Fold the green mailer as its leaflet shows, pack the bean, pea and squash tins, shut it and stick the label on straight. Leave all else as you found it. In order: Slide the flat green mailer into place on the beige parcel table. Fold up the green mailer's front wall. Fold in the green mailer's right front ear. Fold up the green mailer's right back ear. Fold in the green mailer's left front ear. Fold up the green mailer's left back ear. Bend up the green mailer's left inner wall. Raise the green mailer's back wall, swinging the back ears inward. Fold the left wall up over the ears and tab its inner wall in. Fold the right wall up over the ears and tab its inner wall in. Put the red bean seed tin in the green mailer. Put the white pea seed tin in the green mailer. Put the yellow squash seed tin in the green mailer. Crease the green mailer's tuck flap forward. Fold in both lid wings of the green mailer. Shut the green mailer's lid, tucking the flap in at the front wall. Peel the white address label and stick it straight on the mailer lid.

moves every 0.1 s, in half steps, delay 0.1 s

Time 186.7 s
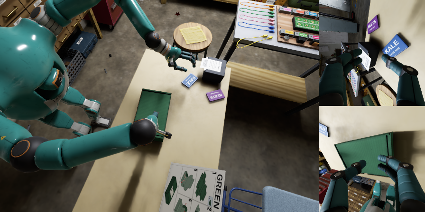C565 R492654302507591540476541412026t500478645i512521647m488521646e413605266 L541658391581556483445583508045t500532646i512470647m488470646e441593443

R505500495503486493500 L548524588505504495500e498540533
L543538555e509536502
L533538520
R500502498 L519534502
L507518496
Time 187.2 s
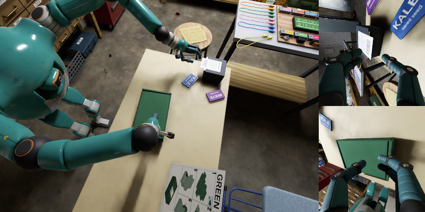C565 R492654301507590542483543411026t500478645i512521647m488521646e414606267 L550666404582554483447584511045t500532646i512470647m488470646e442601445

hold
hold
hold
L513504495t500497500i500502500m500502500
L527508493t500495500i500505500m500504500
L535510491t500495500
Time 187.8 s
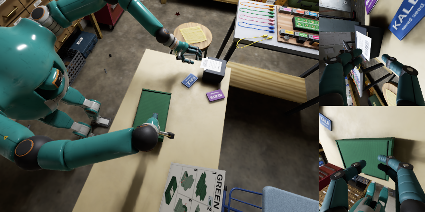C565 R492654301507591542483542411026t500478645i512521647m488521646e414606267 L552667403582554483447584511043t500530646i512471647m488470646e444603441

L537510489t500494500i500505500m500504500
L533506491500500502500t500495500i500505500m500504500e515512452
L525500493t500495500i500505500m500504501e511510463
L516498497t500495500i500505500m500504501e506504476
Lt500495500i500505500m500504500e504502489
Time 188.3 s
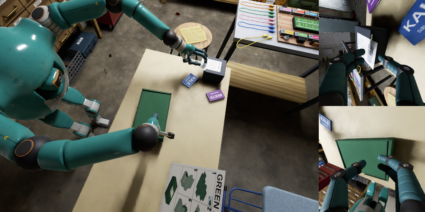C565 R492654301507591542483542411026t500478645i512521647m488521646e414606267 L560668401582555483447584511029t500523646i512477646m488476646e447605432

L500500500500500498500t500495500i500505500m500506500
L500498500t500495500i500505500m500506500
Lt500495500i500505500m500505500
Lt500495500i500505500m500506500
Lt500495500i500505500m500506500
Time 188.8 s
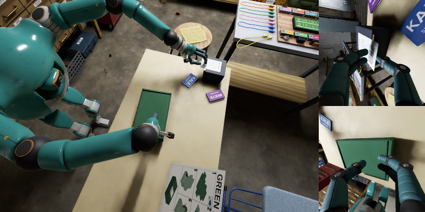C565 R492654301507591542483542411026t500478645i512521647m488521646e414606266 L561668401582554483447584511013t500515646i512485647m488483647e448606431

Lt500495500i500505500m500506500
Lt500495500i500505500m500506500
Lt500495500i500505500m500506500
Lt500495500i500505500m500506500
Lt500498499i500501499m500502499
